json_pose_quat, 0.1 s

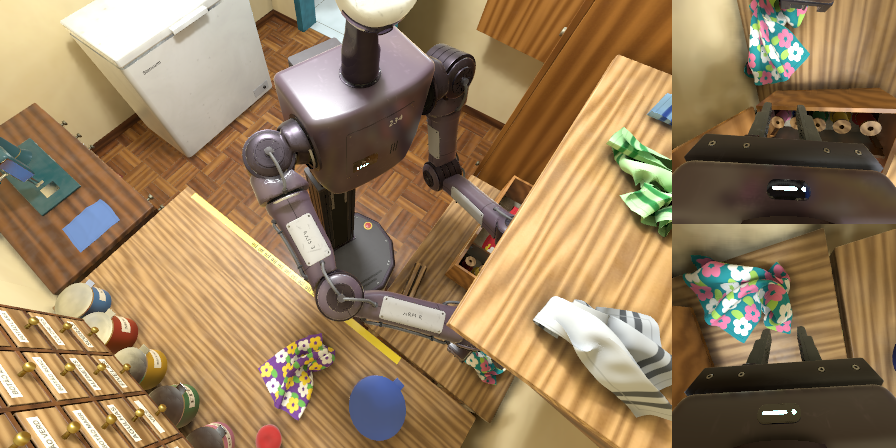R 615 15 920, 33 9 -94, 18 -98 -3, 37. L 569 175 1011, 31 4 -95, -94 -13 -31, 35. Base. Camera 479 -291 1879, -37 19 -91, 52 85 -4
{"right": {"position": [0.615, 0.015, 0.920], "rotation": [0.031, -0.981, -0.087, -0.169], "gripper": 0.037}, "left": {"position": [0.569, 0.175, 1.011], "rotation": [0.118, -0.745, 0.648, -0.106], "gripper": 0.035}, "base": [0.000, 0.000, 0.000]}

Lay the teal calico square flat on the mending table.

{"right": {"position": [0.616, 0.015, 0.918], "rotation": [0.031, -0.982, -0.083, -0.169]}}
